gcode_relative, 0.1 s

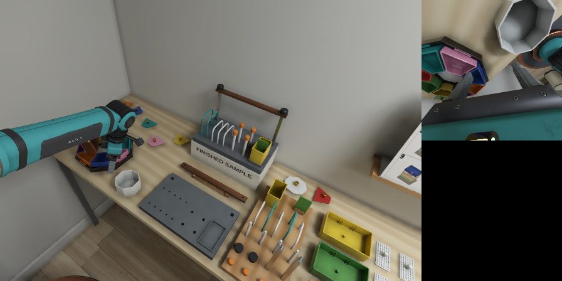R 585 -97 85, -11 29 -95, -93 -37 0, 88. Base. Camera 45 -512 764, 73 5 -68, 13 -99 7

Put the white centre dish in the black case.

G91 G1 X-8.9 Y-14.6 Z-0.3 A-3.1 B-1.3 C1.0 S97.1
